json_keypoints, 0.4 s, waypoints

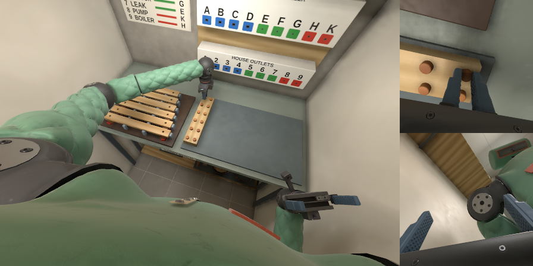R 270 -245 1220, -19 5 98, -39 91 -12, 110. L 801 214 915, 0 -1 -100, 100 -1 0, 16. Base. Camera 124 24 1631, 50 16 -85, 31 -95 0
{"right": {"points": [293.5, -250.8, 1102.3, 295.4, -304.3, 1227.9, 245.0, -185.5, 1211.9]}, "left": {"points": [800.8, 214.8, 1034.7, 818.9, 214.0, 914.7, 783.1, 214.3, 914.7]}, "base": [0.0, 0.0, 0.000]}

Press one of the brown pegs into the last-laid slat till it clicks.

{"right": {"points": [293.6, -250.6, 1102.3, 295.4, -304.3, 1227.8, 245.1, -185.5, 1212.0]}, "left": {"points": [801.4, 214.5, 1042.8, 811.7, 213.7, 922.8, 791.4, 213.9, 922.8]}}
